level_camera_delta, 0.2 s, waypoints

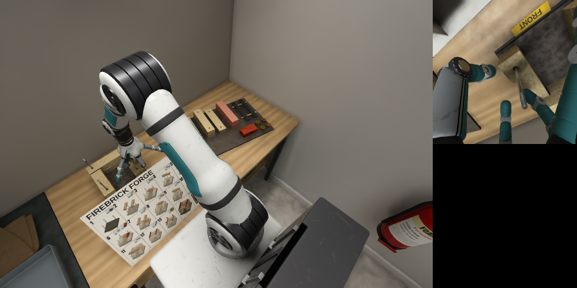R -359 766 486, 0 100 0, -70 0 72, 53, tips 0 -34 145, 111 -36 129, 19 29 146, -19 29 146, -111 -36 131. Base. Camera 900, 0 79 61, 100 0 0

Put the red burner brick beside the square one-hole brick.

R538489533500503500503t500499500i500500501m501501501r499500501l498500499 B500500500
